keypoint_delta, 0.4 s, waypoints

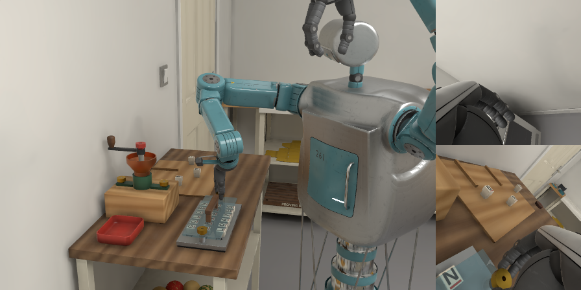R 13 563 1279, 0 100 0, -6 0 100, 23, tips 15 27 124, 24 65 126, 6 66 125. L 195 65 778, 0 100 0, 88 0 47, 45, tips 15 -17 124, 21 -77 125, 4 -77 125. Base. Camera 1471, 0 30 95, 100 -1 0

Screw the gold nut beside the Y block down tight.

R499500500482500507518500492t500502499i500497500m500497499 L500499501504500502496500498t500501500i500499500m500500500 B500500500
